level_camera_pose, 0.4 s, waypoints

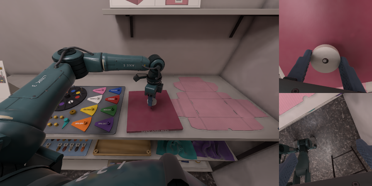R 471 247 118, 0 100 0, 96 0 -27, 110. L 69 361 368, 2 100 -1, 41 0 91, 51. Base. Head 16 40. Camera 1299, 0 64 77, 100 0 0
R618562279500600500596500473110 L517590342502600499541500591051 B500500500 E500500

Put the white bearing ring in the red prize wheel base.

L517593342501600499541501591041 B501500500
